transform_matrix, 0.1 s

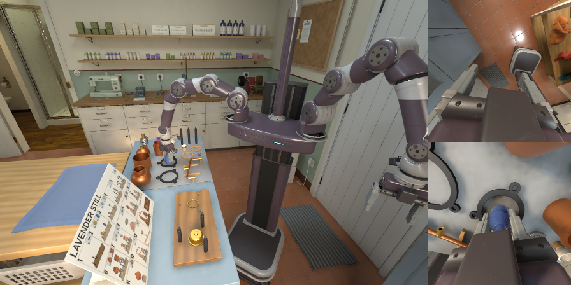R 199 -591 879, 0 0 -100, -20 -98 0, 43. L 332 456 1116, 0 0 -100, 0 -100 0, 94. Base. Camera 966 200 1585, -76 -44 -48, -50 86 1
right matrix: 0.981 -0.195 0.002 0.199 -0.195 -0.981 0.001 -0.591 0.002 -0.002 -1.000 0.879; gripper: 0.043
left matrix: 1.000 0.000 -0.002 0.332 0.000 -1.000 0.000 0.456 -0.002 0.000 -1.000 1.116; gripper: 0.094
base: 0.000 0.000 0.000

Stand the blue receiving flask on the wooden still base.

right matrix: 0.981 -0.195 0.002 0.200 -0.195 -0.981 0.001 -0.590 0.002 -0.002 -1.000 0.894; gripper: 0.033
left matrix: 1.000 0.000 -0.001 0.332 0.000 -1.000 -0.001 0.456 -0.001 0.001 -1.000 1.116
base: 0.000 0.000 0.001
